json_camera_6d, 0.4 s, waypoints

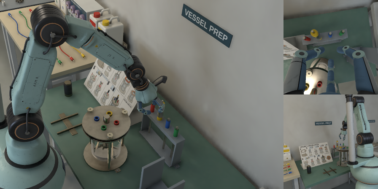R 52 57 1408, 33 61 72, -7 78 -62, 39, tips 0 -27 146, 24 14 147, -23 14 147. Base. Camera 2036, 8 -76 -65
{"arm": {"position": [0.052, 0.057, 1.408], "rotation": [0.940, -0.156, -0.303, -0.073, 0.777, -0.625], "gripper": 0.039, "thumb": [0.000, -0.027, 0.146], "index": [0.024, 0.014, 0.147], "middle": [-0.023, 0.014, 0.147]}, "base": [0.000, 0.000, 0.000]}

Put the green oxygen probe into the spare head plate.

{"arm": {"position": [0.131, 0.077, 1.409], "rotation": [0.980, 0.078, -0.186, -0.188, 0.680, -0.708], "gripper": 0.038, "thumb": [0.000, -0.027, 0.146], "index": [0.024, 0.013, 0.147], "middle": [-0.024, 0.015, 0.146]}, "base": [0.000, 0.000, 0.000]}
